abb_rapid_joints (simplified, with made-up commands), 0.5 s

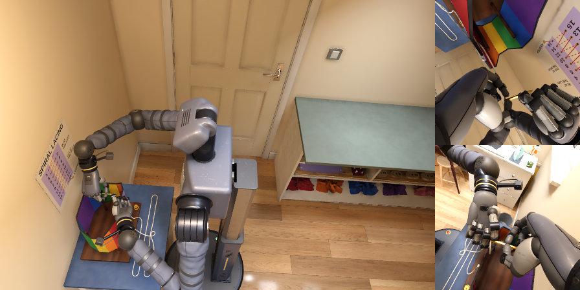R joints 66 20 -61 94 92 -86 -14, 438 23 408, -29 -10 -95, 3 99 -12, 0, tips 18 37 106, 19 52 108, 7 44 68, -10 42 60, -22 40 54. L joints -5 27 -21 128 74 -44 137, 412 11 413, 37 -81 45, -15 43 89, 0, tips 17 -35 106, 19 -58 108, 7 -43 74, -10 -40 66, -22 -39 59. Torso joints 923. Base. Camera 46 649 1600, -4 -61 -79, -100 -3 7
T_ROB_R: MoveAbsJ [65.8,19.7,-61.4,94.2,91.8,-86.0,-13.5], v10, fine, tool0;
T_ROB_R: g_MoveTo 0.0;
T_ROB_R: Set_thumb [18.2,37.1,106.2];
T_ROB_R: Set_index [19.3,51.8,108.1];
T_ROB_R: Set_middle [6.8,44.3,67.8];
T_ROB_R: Set_ring [-9.6,41.6,60.0];
T_ROB_R: Set_little [-21.5,40.2,54.4];
T_ROB_L: MoveAbsJ [-5.1,27.3,-20.9,128.3,73.7,-44.2,136.6], v10, fine, tool0;
T_ROB_L: g_MoveTo 0.0;
T_ROB_L: Set_thumb [17.4,-35.5,106.3];
T_ROB_L: Set_index [18.6,-57.8,108.1];
T_ROB_L: Set_middle [6.6,-43.2,74.3];
T_ROB_L: Set_ring [-9.5,-40.3,65.8];
T_ROB_L: Set_little [-21.6,-39.2,59.1];
Set_torso [923.2];
Set_base [0.0,0.0,0.0];

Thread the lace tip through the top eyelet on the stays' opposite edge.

T_ROB_R: Set_thumb [18.9,39.4,105.2];
T_ROB_R: Set_index [19.8,49.0,106.3];
T_ROB_R: Set_middle [6.8,44.3,68.0];
T_ROB_R: Set_ring [-9.8,42.0,59.5];
T_ROB_R: Set_little [-21.1,40.3,55.0];
T_ROB_L: Set_thumb [17.4,-35.7,105.3];
T_ROB_L: Set_index [18.8,-52.5,107.4];
T_ROB_L: Set_middle [6.5,-43.2,74.3];
T_ROB_L: Set_ring [-9.5,-40.3,65.1];
T_ROB_L: Set_little [-21.4,-39.3,59.1];
Set_base [-0.1,0.0,0.0];
